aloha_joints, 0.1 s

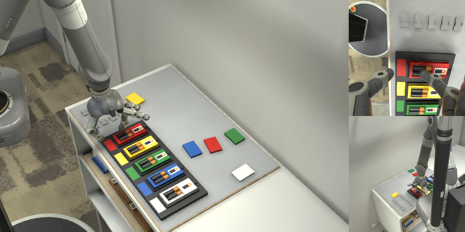R joints 12 28 14 142 -37 12 13, 402 12 81, 5 1 -100, 96 29 5, 57, tips 0 -41 176, 30 124 157, 0 39 178, -30 124 157. Torso joints 902. Base. Camera 299 -1163 1248, 19 70 -69, 96 -29 -2
[0.212, 0.483, 0.246, 2.470, -0.640, 0.206, 0.234, 0.38, 0.000, -0.041, 0.176, 0.030, 0.124, 0.157, 0.000, 0.039, 0.178, -0.030, 0.124, 0.157, 0.902, 0.000, 0.000, 0.000]

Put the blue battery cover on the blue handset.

[0.316, 0.501, 0.327, 2.419, -0.674, 0.271, 0.089, 0.44, 0.000, -0.046, 0.176, 0.030, 0.124, 0.158, 0.000, 0.044, 0.178, -0.030, 0.124, 0.157, 0.902, 0.000, 0.000, 0.000]
